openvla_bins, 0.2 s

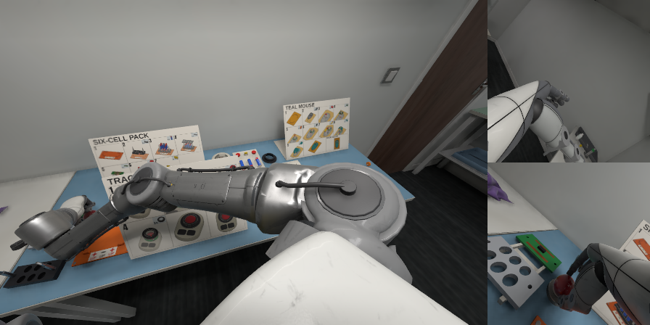R -614 208 644, -11 54 83, -46 -77 44, 26, tips 14 21 134, 17 78 136, 7 48 68, -11 47 60. L -578 157 13, -94 -17 30, 34 -65 68, 104, tips 9 10 133, 25 -112 135, 6 -113 135, -11 -113 131. Base. Head -46 43. Camera 637, 0 -72 -69

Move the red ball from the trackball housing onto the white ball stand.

128 128 128 128 128 128 67 126 121 129 128 135 129 128 128 128 128 128 128 128 128 128 128 128 128 255 128 128 128 128 128 128 128 128 128 128 128 128 128 128 128 128 128
